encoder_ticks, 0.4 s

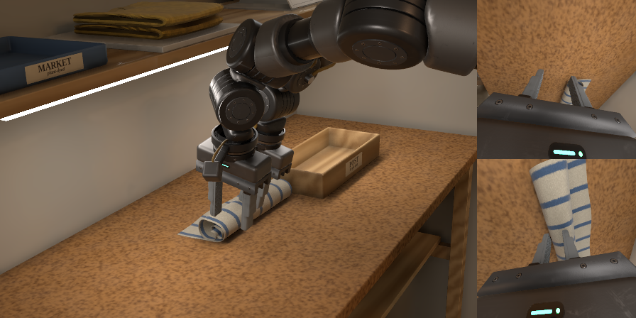R joints 99 -5 -124 52 -64 13 82, 691 -81 52, 24 -9 -97, 91 -33 26, 24. L joints 108 11 -127 68 -49 28 -135, 676 127 111, 13 -19 -97, 92 -33 19, 50. Torso joints 666. Base. Camera 407 1097 560, 24 -91 -33, -97 -24 -4
3171,1986,633,2642,1323,2199,2977,24,3279,2168,602,2823,1486,2361,510,50,666,0,0,2048

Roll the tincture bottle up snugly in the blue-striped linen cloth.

3175,1987,635,2645,1320,2199,2977,82,3279,2167,601,2823,1486,2362,509,50,666,0,0,2048
